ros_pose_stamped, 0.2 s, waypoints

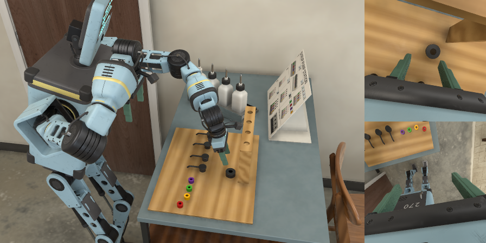R 318 -181 433, 0 0 -100, 0 -100 0, 110. L 606 15 88, 28 0 -96, 4 -100 1, 60. Base. Camera 741 -1183 1172, -20 77 -60, 97 23 -4
right_pose: {position: {x: 0.3177, y: -0.1814, z: 0.4326}, orientation: {x: 1.000, y: 0.000, z: -0.001, w: 0.001}}
right_gripper: {position: 0.1100}
left_pose: {position: {x: 0.6063, y: 0.0148, z: 0.0879}, orientation: {x: 0.990, y: 0.018, z: 0.141, w: 0.001}}
left_gripper: {position: 0.0599}
base: {forward: 0.0000, left: 0.0000, turn_left: 0.000}

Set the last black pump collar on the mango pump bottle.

right_pose: {position: {x: 0.3171, y: -0.1811, z: 0.4331}, orientation: {x: 1.000, y: 0.000, z: 0.000, w: 0.000}}
left_pose: {position: {x: 0.6166, y: -0.0034, z: 0.0699}, orientation: {x: 0.989, y: -0.003, z: 0.150, w: 0.002}}
